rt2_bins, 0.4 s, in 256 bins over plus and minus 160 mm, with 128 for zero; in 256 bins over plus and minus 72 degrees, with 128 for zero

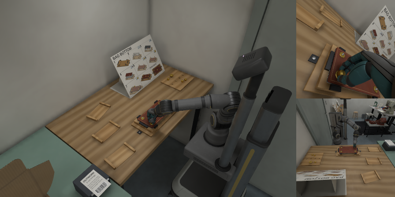R 357 272 58, 0 1 -100, 93 -36 -1, 9, tips 12 27 105, 20 50 105, 6 49 106. Base. Camera -179 1008 1006, 46 -60 -65, -79 -62 1

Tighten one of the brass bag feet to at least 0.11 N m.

0 128 128 128 128 128 63 255 128 128 128 128 128 128 128 128 128 128 128 128
